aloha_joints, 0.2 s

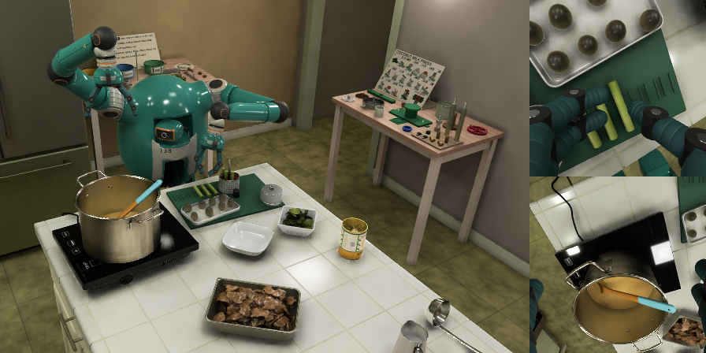R joints 141 72 -92 71 117 -116 -49, 442 -309 422, 11 -3 -99, 18 98 -1, 126, tips 0 -75 146, 12 74 147, -12 74 147. L joints 88 50 -56 115 -93 84 -28, 425 28 124, 19 -30 -93, -38 -90 21, 16, tips 0 17 145, 12 -16 146, -12 -16 147. Torso joints 479. Base. Camera 2062 -615 1115, -76 42 -50, 45 89 6
[1.535, 0.878, -0.974, 2.014, -1.628, 1.459, -0.484, 0.13, 0.000, 0.017, 0.145, 0.012, -0.016, 0.146, -0.012, -0.016, 0.147, 2.467, 1.257, -1.613, 1.234, 2.046, -2.017, -0.848, 1.00, 0.000, -0.075, 0.146, 0.012, 0.074, 0.147, -0.012, 0.074, 0.147, 0.479, 0.000, 0.000, 0.000]

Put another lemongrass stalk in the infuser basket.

[1.592, 0.790, -1.047, 1.942, -1.635, 1.551, -0.362, 0.13, 0.000, 0.017, 0.145, 0.012, -0.016, 0.146, -0.012, -0.016, 0.147, 2.467, 1.257, -1.613, 1.234, 2.046, -2.017, -0.848, 1.00, 0.000, -0.075, 0.146, 0.012, 0.074, 0.147, -0.012, 0.074, 0.147, 0.479, 0.000, 0.000, 0.000]
